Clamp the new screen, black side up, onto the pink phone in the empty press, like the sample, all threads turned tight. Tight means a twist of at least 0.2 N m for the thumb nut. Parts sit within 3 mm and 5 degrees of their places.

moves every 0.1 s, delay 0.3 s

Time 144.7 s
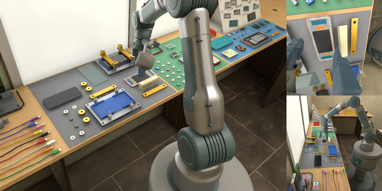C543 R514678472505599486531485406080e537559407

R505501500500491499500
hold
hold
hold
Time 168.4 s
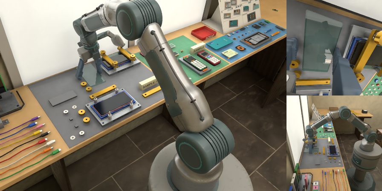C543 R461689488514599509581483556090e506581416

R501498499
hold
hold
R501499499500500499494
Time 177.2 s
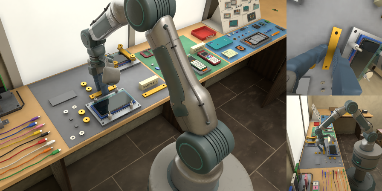C543 R474689450516597482562476425021e512567405

R501489498
R501477498
R500465497500497500500
R500463495500493500500
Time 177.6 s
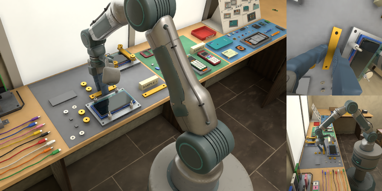C543 R474689450516597481562475425020e513567405

R501473488500481500500
R503487480500468500500
R503495476500462500500
R503498475500460499500
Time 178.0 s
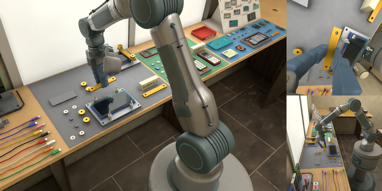C543 R474675449517597483568476430020e516562400

R503499476500460499500
R502499476500460500500
R502498475500460500500
R502498475500460500500
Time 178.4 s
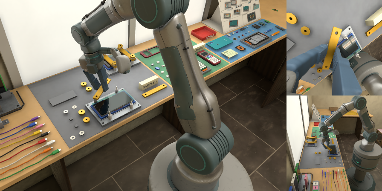C543 R475674439524597495595475479020e517557391

R502499478500463500500
R501499481500468500500
R501500487500479500500
R501500493500490500500
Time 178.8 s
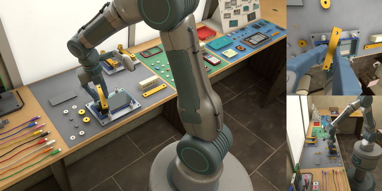C543 R476673429523597509590475537020e521551381

R500500497499496500500
hold
hold
hold
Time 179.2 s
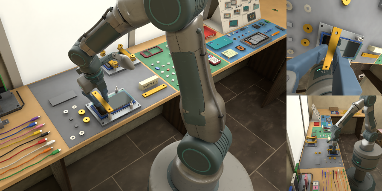C543 R477674425520597515577475559020e524549375

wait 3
R501500500501500500500
R502502501
R501503500501499500500
R501504500
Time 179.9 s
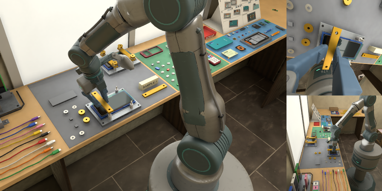C543 R477674424520597515576475560020e524549375

R501504499
R501504499
R500504500
R500504500
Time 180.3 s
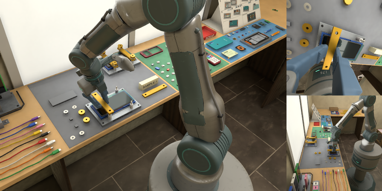C543 R477676425520597516575475561020e523549376

R500503500
R501502499
hold
hold
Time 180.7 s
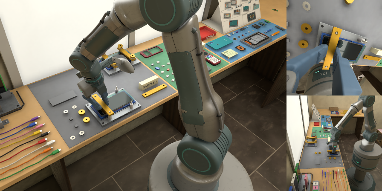C543 R477678425520597516575475561020e522550377

hold
R501499499500500500510
R501499499500500500503
hold
R500499500
hold
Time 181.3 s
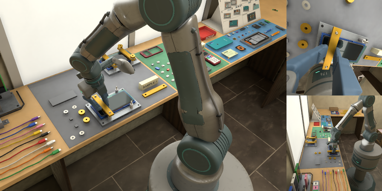C543 R477679425520597516575475561020e522550377

hold
R501499499
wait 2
R501498500
R502496500
R502491500500502500500
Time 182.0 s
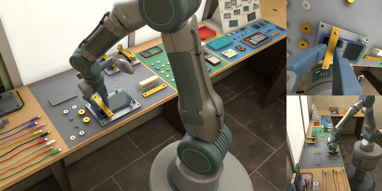C543 R477679425520597516575475561023e522550377

R503486500500506500503
R507488503500517500500
R513493506500529500500
R516497508500536500500
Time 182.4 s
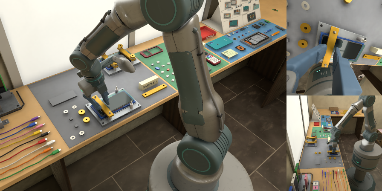C543 R477677425520597515577475559023e522550376

R516498508500538500500
R516499507500539500500
R516500507500539500500
R515499507500538500500
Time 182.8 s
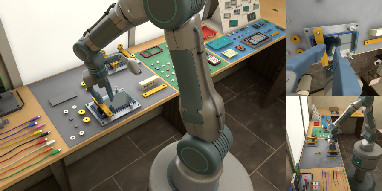C543 R482674428524597506595475520026e524550379

R515499507500538499500
R515499507500539499500
R515499508500539500500
R515498508500538500500
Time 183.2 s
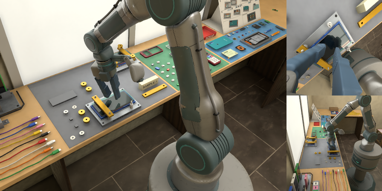C543 R489674432524597491590475464026e525551384

R514498508500538500500
R514499508500538500500
R514499508501539500500
R514499508501539500500
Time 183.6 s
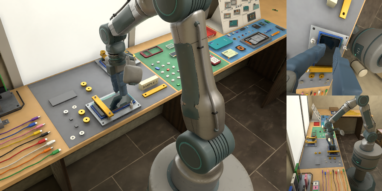C543 R495674436515597479555474420026e529552389

R514499509500538500500
R514499510500538500500
R514498509501539500500
R514498509501539500500
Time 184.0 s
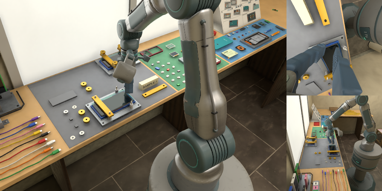C543 R501674440501597475501475403026e535551392

R514499509501538500500
R514499510500538500500
R514498510501538500500
R515499511501539500500
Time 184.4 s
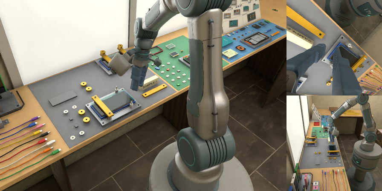C543 R506674445487597479446475419026e541550392

R515499511501539500500
R515499511501538500500
R515499510500538500500
R515498510500539499500
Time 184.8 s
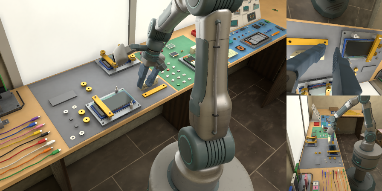C543 R512675450478597490411476463026e546548389

R516498510501539499500
R516499510501539499500
R516499510500538500500
R516502510501535500500
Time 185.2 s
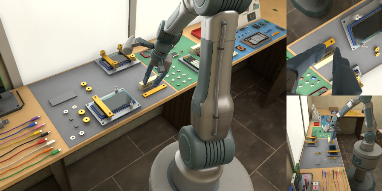C543 R519674455477597503405476519026e549547386

R514507508501531499500
R509517505500522499500
R505524502500512500500
R503520500501505500500
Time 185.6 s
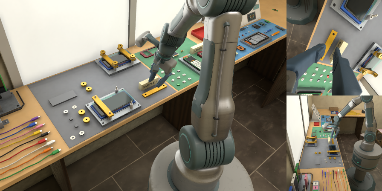C543 R525676460482597516428476565026e551546384

R501510499
R500503498
hold
hold
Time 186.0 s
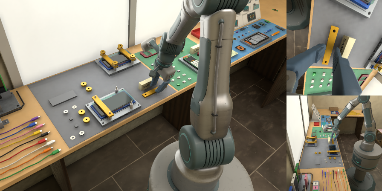C543 R527684462485597519440476577026e550548390

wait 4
R500501498500500500496
R500503498
R500505498
R500506499
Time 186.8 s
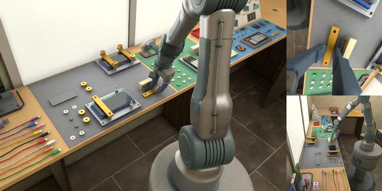C543 R527685462485597519440476576026e549548390

R500506499
R500504499
hold
R500500499
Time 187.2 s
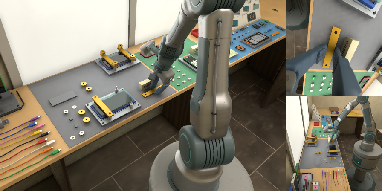C543 R527688461485597519440476576022e549549392

hold
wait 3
R500500499500500500497
hold
hold
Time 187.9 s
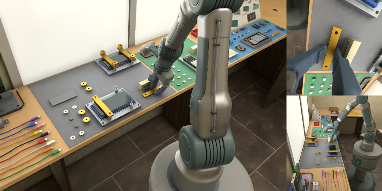C543 R527689461485597519440476576022e548549393

R500499499500500500494
hold
hold
hold
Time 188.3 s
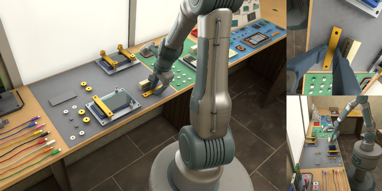C543 R527689461486597518440477576021e548550394

R501490499
R501480499
R500469498501499500500
R497465497500497500500
R489473492500487500500
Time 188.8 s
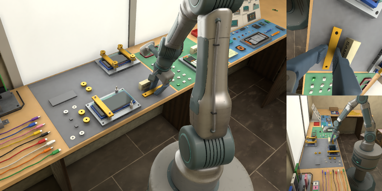C543 R527688461486597518440477576020e549549392

R480485487500476500500
R474493483500468500500
R472496482500464501500
R471498481499463501500
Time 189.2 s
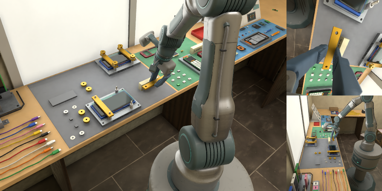C543 R525675460484597517434477571020e550545383

R471499480499464501500
R471499479499464501500
R471499479499463501500
R472499480499463501500
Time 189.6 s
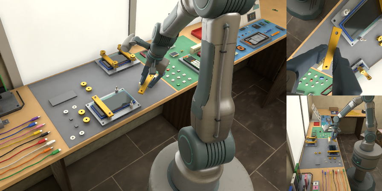C543 R513674452478597507407477529020e548545381

R473499481500464501500
R476499483500468500500
R480499485499474500500
R487499490499484501500
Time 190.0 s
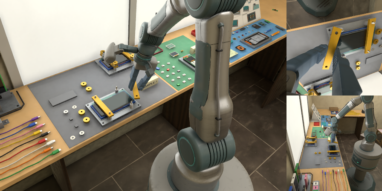C543 R501674443478597494406477476020e544546383

R494498494500492501500
R499498497500497500500
R500499498500499500500
hold
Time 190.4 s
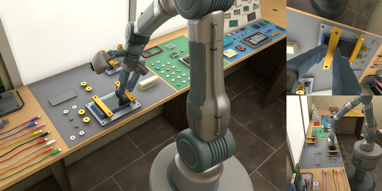C543 R493674437482597485422476442020e540547385

hold
hold
hold
hold
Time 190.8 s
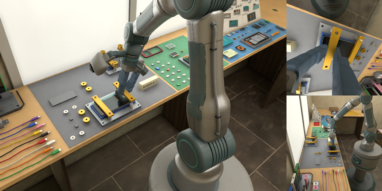C543 R492674437482597485424476440020e539547385

R501500499
R501501499
R500503499
R500504499
R500505499
R501504499
R501504499
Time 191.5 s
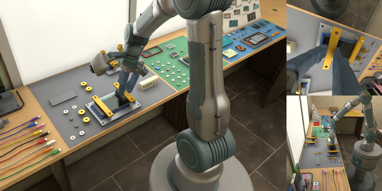C543 R492675437482597485424476440020e539548385

R500504499
R500503499500500500500
R500502499
hold
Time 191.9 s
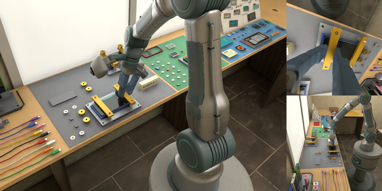C543 R493678437482597485424476440020e538548387

R500500499
hold
hold
hold
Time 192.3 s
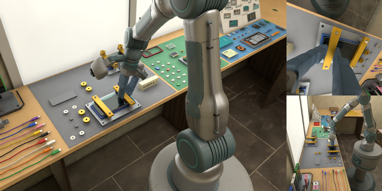C543 R492679437482597484424476440020e538549388

R501499499500500500510
R501499499500500500503
hold
hold
hold
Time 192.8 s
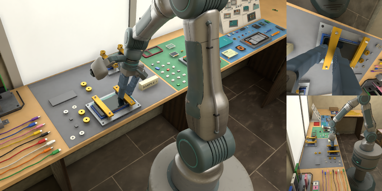C543 R493679437482597484424476440025e538549388

hold
R500498498
R499496498500500500503
R498489496
R494483493500501500500
R484485481501505500500
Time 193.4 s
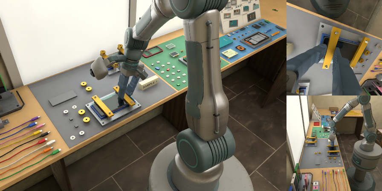C543 R492679437482597484424476440023e538549388

R473492469501508500500
R466496462500510500500
R464498461500511500500
R464499460500510500500
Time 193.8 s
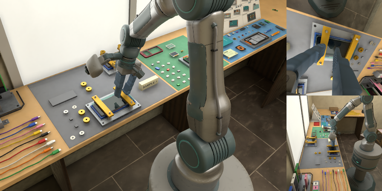C543 R488674431481597486421477444026e539547383

R464500460500510500500
R464507460500511500500
R465515461500511500500
R468522464500509500500
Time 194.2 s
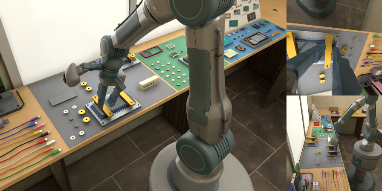C543 R473674414481598490413478456026e537545374

R472524469500508500500
R481517479500506501500
R490508488499503501500
hold
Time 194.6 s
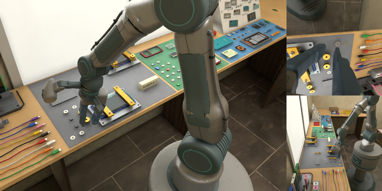C543 R459681397481598494407480469026e529546370

hold
hold
hold
hold
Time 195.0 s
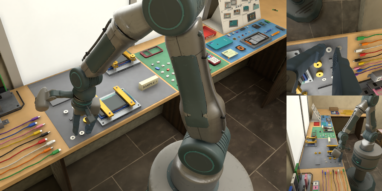C543 R455685393480598494406479474026e523548370

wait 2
R502503500500500500495
R503507501
R503508501
R502506500
R501504499501500500500
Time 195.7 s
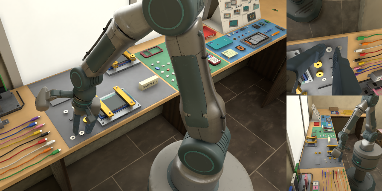C543 R455685393480598494406479474026e523548370

R500502499
R500501500
R501500500
R501500500
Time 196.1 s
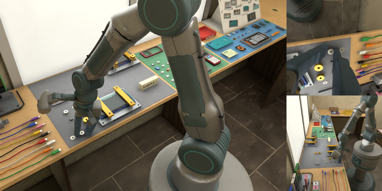C543 R456688393480598494406479473021e521549371

R501500500500500500497
hold
R501499500500500501497
R501499499499500503500
R501499500499500504500
